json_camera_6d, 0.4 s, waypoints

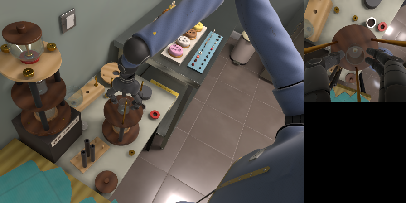R -126 5 1056, -15 53 83, 98 18 6, 62, tips 0 -43 176, 15 41 178, -15 41 178. Camera 1816, 18 -61 -77
{"arm": {"position": [-0.126, 0.005, 1.056], "rotation": [0.114, -0.827, 0.551, 0.982, 0.178, 0.064], "gripper": 0.062, "thumb": [0.000, -0.043, 0.176], "index": [0.015, 0.041, 0.178], "middle": [-0.015, 0.041, 0.178]}}

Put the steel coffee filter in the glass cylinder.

{"arm": {"position": [-0.093, -0.086, 0.947], "rotation": [0.111, -0.819, 0.563, 0.981, 0.179, 0.068], "gripper": 0.067, "thumb": [0.000, -0.046, 0.176], "index": [0.015, 0.044, 0.178], "middle": [-0.015, 0.044, 0.178]}}
